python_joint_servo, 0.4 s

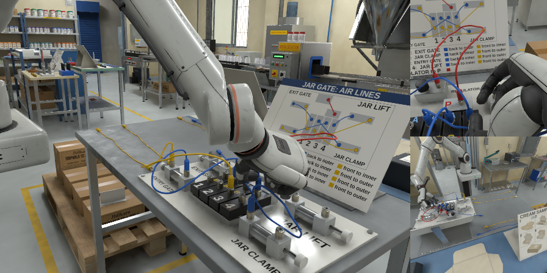R joints 63 48 92 57 59 -93, 524 -436 89, 28 52 -81, 88 -48 0, 9, tips 26 46 154, 26 89 157, 9 63 94, -14 58 83, -31 57 75. Torso joints 582. Base. Camera -2 -849 390, 63 72 -29, 76 -65 2
arm.servo_j([1.099, 0.842, 1.604, 0.989, 1.022, -1.615])
arm.gripper.move(0.009)
arm.move_thumb(0.026, 0.046, 0.154)
arm.move_index(0.026, 0.089, 0.157)
arm.move_middle(0.009, 0.063, 0.094)
arm.move_ring(-0.014, 0.058, 0.083)
arm.move_little(-0.031, 0.057, 0.075)
torso.move(0.582)
base.move(0.000, 0.000, 0.000)

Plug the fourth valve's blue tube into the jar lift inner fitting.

arm.servo_j([1.057, 0.654, 1.686, 0.916, 1.015, -1.476])
arm.gripper.move(0.011)
arm.move_thumb(0.025, 0.044, 0.155)
arm.move_index(0.025, 0.090, 0.157)
arm.move_middle(0.008, 0.062, 0.105)
arm.move_ring(-0.014, 0.058, 0.091)
arm.move_little(-0.030, 0.055, 0.084)
